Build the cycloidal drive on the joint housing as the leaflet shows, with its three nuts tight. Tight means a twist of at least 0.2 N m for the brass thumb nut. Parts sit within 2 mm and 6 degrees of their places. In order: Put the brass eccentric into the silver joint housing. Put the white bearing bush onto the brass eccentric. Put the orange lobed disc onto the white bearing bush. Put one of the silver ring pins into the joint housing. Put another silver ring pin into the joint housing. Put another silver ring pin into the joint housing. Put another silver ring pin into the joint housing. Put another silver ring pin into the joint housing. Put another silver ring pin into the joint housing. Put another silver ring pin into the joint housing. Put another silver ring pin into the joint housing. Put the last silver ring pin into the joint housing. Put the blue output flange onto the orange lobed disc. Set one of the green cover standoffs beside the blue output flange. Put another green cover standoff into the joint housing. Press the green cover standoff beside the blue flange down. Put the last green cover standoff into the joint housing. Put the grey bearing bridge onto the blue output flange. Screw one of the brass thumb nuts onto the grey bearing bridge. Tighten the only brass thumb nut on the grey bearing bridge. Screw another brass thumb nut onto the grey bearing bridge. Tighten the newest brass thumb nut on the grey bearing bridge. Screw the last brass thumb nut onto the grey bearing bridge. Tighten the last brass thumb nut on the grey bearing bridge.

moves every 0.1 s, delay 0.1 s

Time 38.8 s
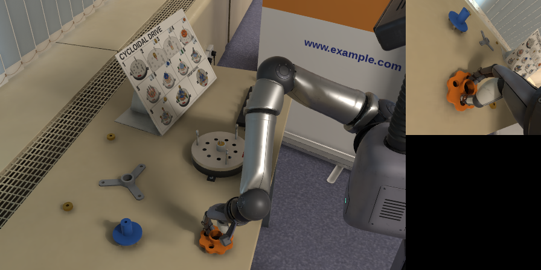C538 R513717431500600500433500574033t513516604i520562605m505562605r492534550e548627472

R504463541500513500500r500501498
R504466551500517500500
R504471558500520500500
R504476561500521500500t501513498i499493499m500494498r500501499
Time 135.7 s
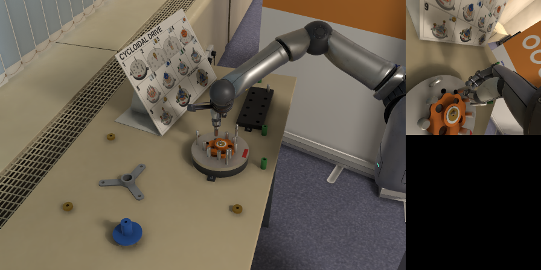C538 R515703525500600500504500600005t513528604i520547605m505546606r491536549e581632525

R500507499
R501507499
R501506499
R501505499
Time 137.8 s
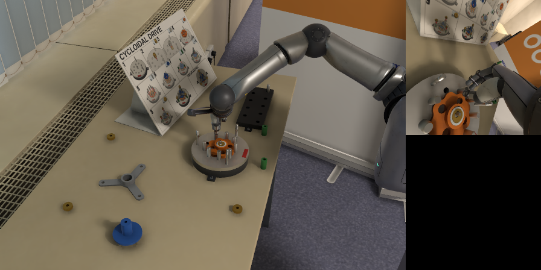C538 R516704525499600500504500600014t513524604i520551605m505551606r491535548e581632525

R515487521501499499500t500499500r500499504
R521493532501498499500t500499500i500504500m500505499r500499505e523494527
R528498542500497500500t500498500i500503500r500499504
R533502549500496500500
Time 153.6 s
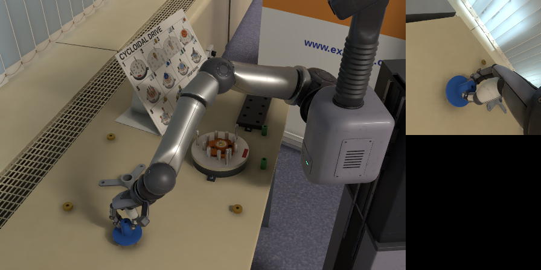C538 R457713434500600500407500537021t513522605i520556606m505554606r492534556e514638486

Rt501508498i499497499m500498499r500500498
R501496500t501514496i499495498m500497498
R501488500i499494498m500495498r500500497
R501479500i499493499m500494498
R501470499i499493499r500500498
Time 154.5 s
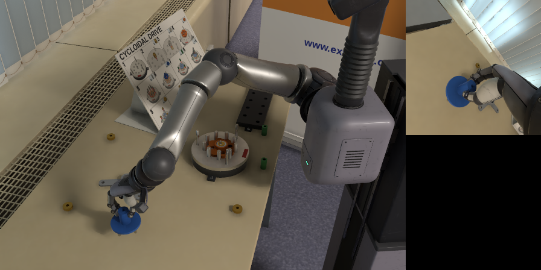C538 R457698434500600500407500537018t513525604i520556606m505554605r492534551e516631488

R500482499
hold
Rm500495498r500501498
hold
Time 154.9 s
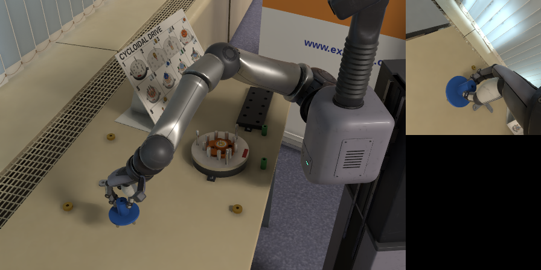C538 R457694434500600500407500537018t513524604i520556605m505554605r492534549e516629489

hold
B497498496
Rr500501499 B489494484
B479487467
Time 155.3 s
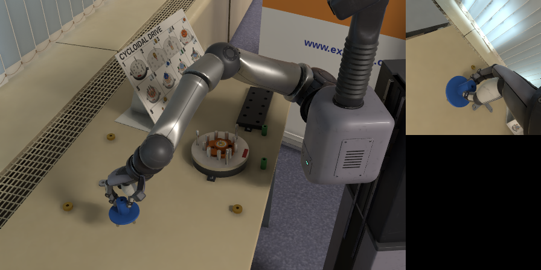C538 R458694437501600500408501539018t513524604i520556605m505554605r492535548e519629492

B469482452
B461478441
R503498502 B456476435
B457476435
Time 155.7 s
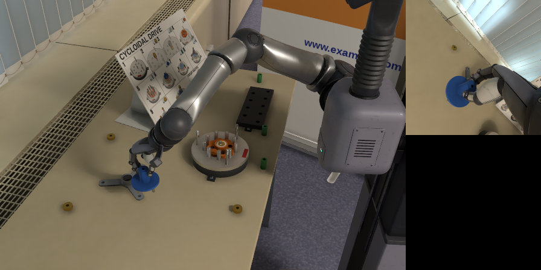C538 R472694472500600500416500554018t513524604i520556605m505554605r492536547e541629515

B461478440
B467481450
B477486464
B488493481
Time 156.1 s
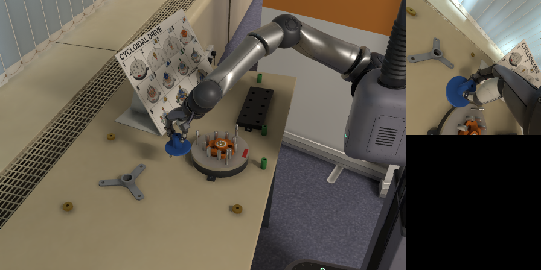C538 R491693502500600500425500567018t513524604i520556605m505554605r492536547e563629532

hold
hold
hold
hold
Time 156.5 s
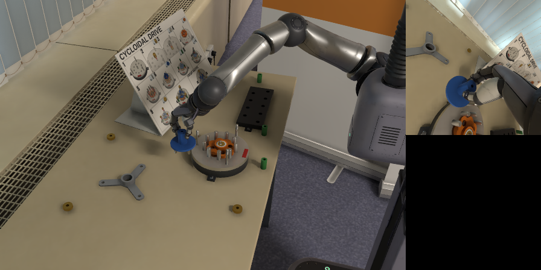C538 R490694501501600500426501567018t513524604i520556605m505554605r492536547e565629533

hold
hold
hold
hold
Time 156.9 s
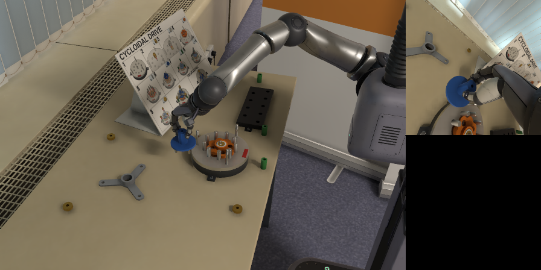C538 R490694502500600500426500567018t513524604i520556605m505554605r492536547e565629533

hold
R501497500
R503489500500501500500
R506479501500503500500
R513474504500506500500
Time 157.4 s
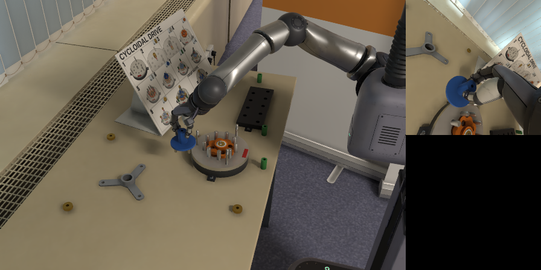C538 R491692502501600500426501567018t513524604i520556605m505554605r492536547e565628533

R521475507500511500500
R530484511500515500500
R536493513500519501500
R539502515501521500500
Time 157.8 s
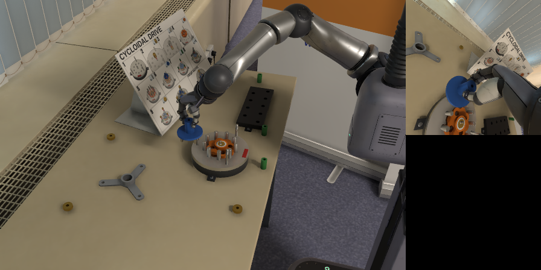C538 R498685505500600499436501577018t513524604i520556605m505554605r492536547e570621536

R540507515501522500500
R538511514500521500500
R533513512500518500500
R526515509500514499500
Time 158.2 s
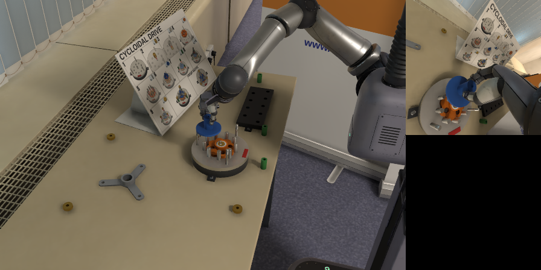C538 R512688510499600500458500591018t513524604i520556605m505554605r492536547e573618540

R518515506501510499500
R510511503
hold
hold
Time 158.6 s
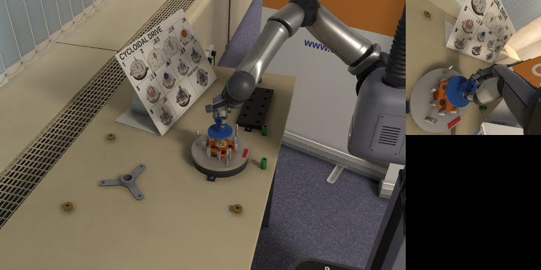C538 R518692513500600500469500595018t513524604i520556605m505554605r492536547e573619541

hold
R501500499501499502500
R502501499501499503500
R502503499501499503500
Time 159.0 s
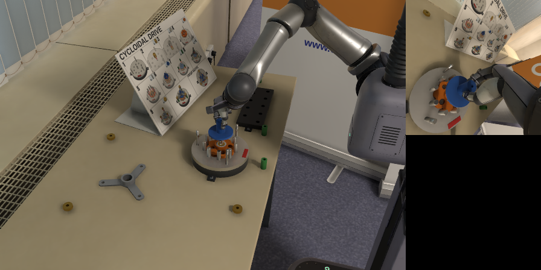C538 R518693513498600501468498595018t513524604i520556605m505554605r492536547e573619541

R501506499
R501511499
R500514499
R501513499
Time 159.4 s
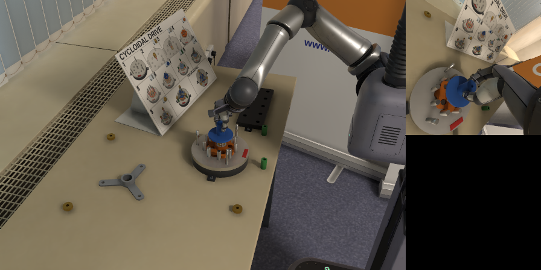C538 R518696512497600502468498595018t513524604i520556605m505554605r492536547e572620540

R500511499
R501507499
R500505500
R501504500
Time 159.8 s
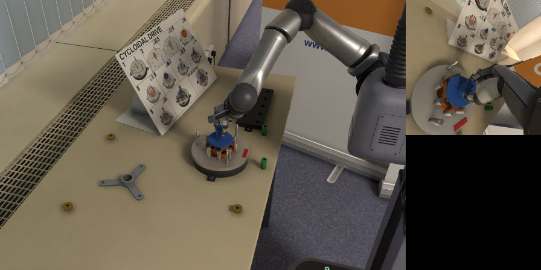C538 R518700512497600501468498595018t513524604i520556605m505554605r492536547e571621540

R501504500
R501504499
R501503499
R500502499
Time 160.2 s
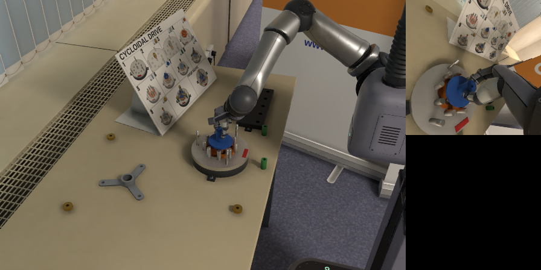C538 R518702512497600501468498595018t513524604i520556605m505554605r492536547e570622540

hold
hold
hold
R501501499
R501502499
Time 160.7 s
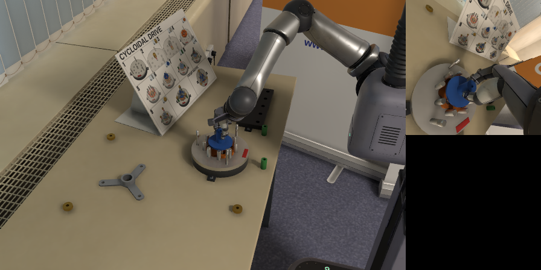C538 R518702512497600501468498595018t513524604i520556605m505554605r492536547e570622540

hold
Rt501508498i500494498m500496499
Rt500503500i500498500m500499500
R501497499t500499500i500501500m500501500
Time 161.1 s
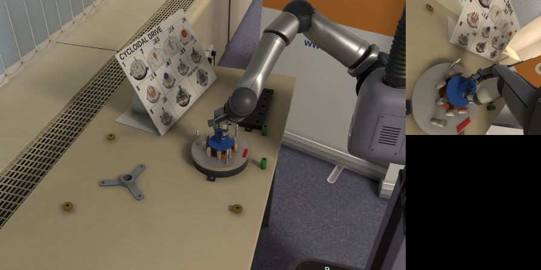C538 R518703512497600501468498595018t513524604i520556605m505554605r492536547e570623540

R501490499t500498500i499502500m500502500
R501481499t500497500i499504500m500503500
R503477499500501500500t500496500i500505500m500505500
R508479497500503500500t500495500i500505500m500506500r500499504
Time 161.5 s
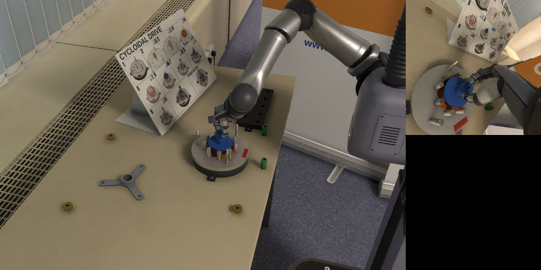C538 R519698512497600501468498595025t512521604i520560606m505557605r492536547e571620540

R516488494500505499500i500503500
R526498491499508499500r500500506
R536508487499511498500r500499505
R544514484498514498500r500499504
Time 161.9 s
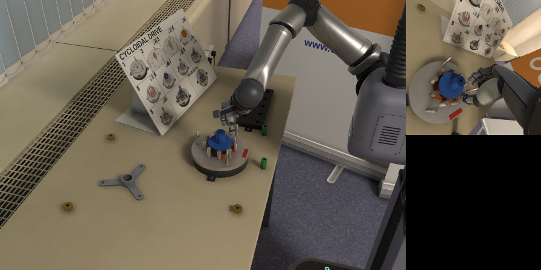C538 R529696509498600500479499598032t512517604i520562606m505562605r492534553e573618540

R549519482499516498500
R550522483499516498500r500500501
R544524484500514499500r500500501
R536524487500512499500
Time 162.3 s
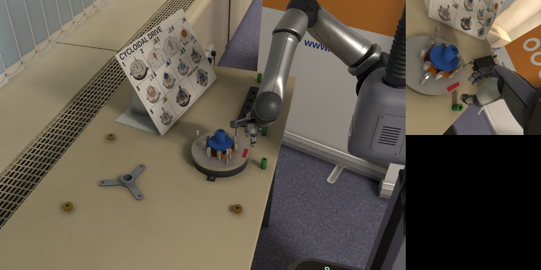C538 R544703504499600500495500600033t512517604i520562606m505562605r492534555e571619536

R525523491500508500500
R515520495500505500500
R507513498
hold
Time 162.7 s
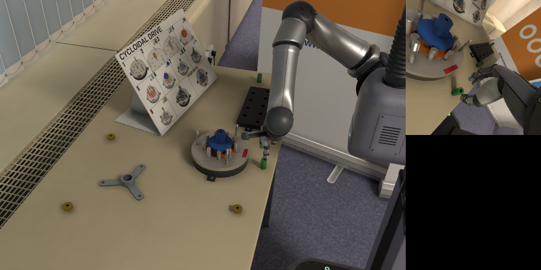C538 R550711501499600500503500600033t512517604i520562606m505562605r492534555e569622533

hold
R500500499
hold
R500501499
R500507500
R500514500500500499500t500504500i500495500m500496500
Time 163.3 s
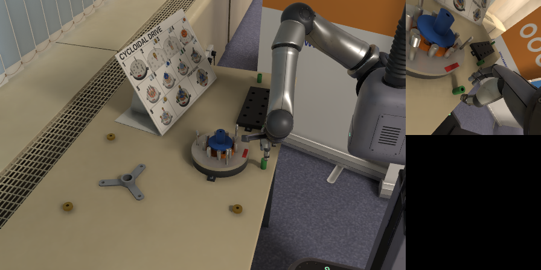C538 R550712501500600500503500600033t512517604i520562606m505562605r492534555e568623533

R500518500i500497500m500498500r500500499
R500518500t500503500i500496500m500497500r499500500
R500513500t500503499i500498499r500500499
R500507500t501505499i500496499m500497499r500500498
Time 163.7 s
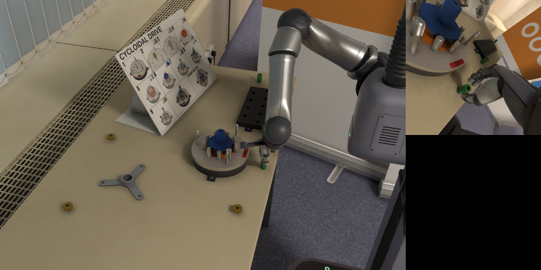C538 R550718502501600500503500600025t513521604i520558605m505559605r491534555e566626531

Rt500501500i500498500m500499500r501500500
Rt500503500i500498500m500498500r500500499
Rt500500501m500498501r500500502
Rt500503500i500495500m500495500
Rt500503500m500495500
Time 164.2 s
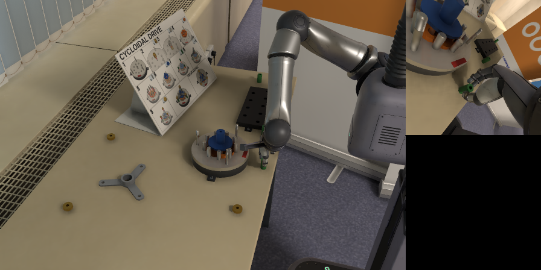C538 R550719502500600500503500600020t513524604i519555605m505556605r492534555e566627531

Rt500504500m500495500
Ri500495500m500495500
Rt500498500i500495500m500495500
Ri500497500m500500499
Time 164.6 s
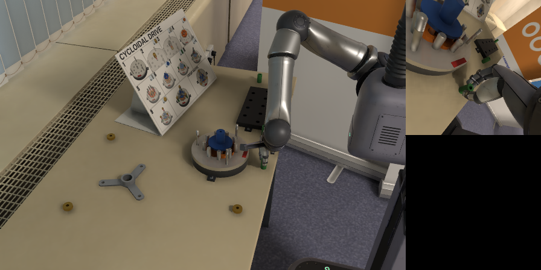C538 R550719502500600500503500600013t513526605i520551606m505551606r492534556e566627531

Rt500505499i500500499m500498499r500500499
R501499499t501509498i500500499r500500497
R500492500t500507498i500501499
R498483502500499500500t500505499
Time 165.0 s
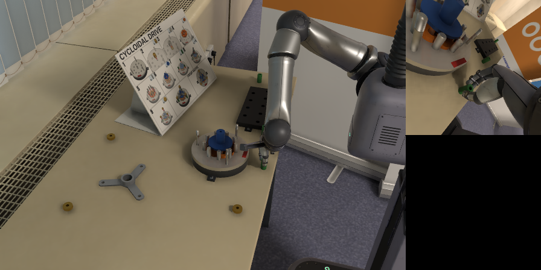C538 R550718502500600500503500600012t513527604i520551605m505551606r492534554e566626531

R493475508500495500500t500503499i500498499m500497498r500500498
R488470516500491500500
R481466524500487500500i500498500r500501498
R475464530500484500500
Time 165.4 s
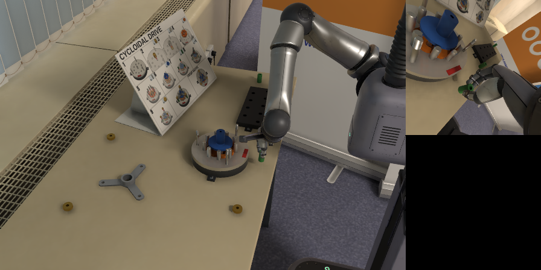C538 R547710505500600499496501600012t513526604i520550605m505551605r492534552e571620538

R472463534501482500500
R472464534501482501500
R475469531501483501500
R478475527500485500500t500505499
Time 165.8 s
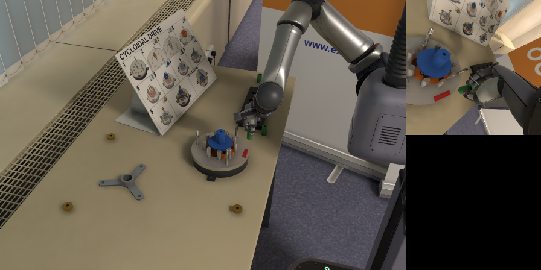C538 R537697517500600500475500597012t513526604i520550605m505551605r492535551e580615549

R483486521500488500500
R487495515500492500500m500497499r500500499
hold
R497501502501498500500
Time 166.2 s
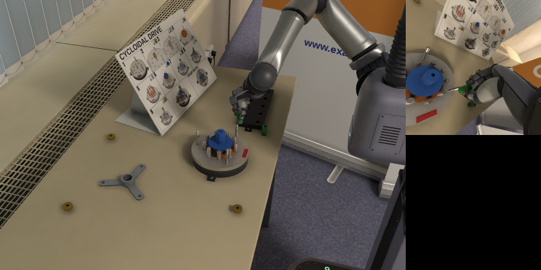C538 R531692525501600500462501592012t513526604i520550605m505551605r492535550e583614555

hold
hold
R501499499500500501500
hold
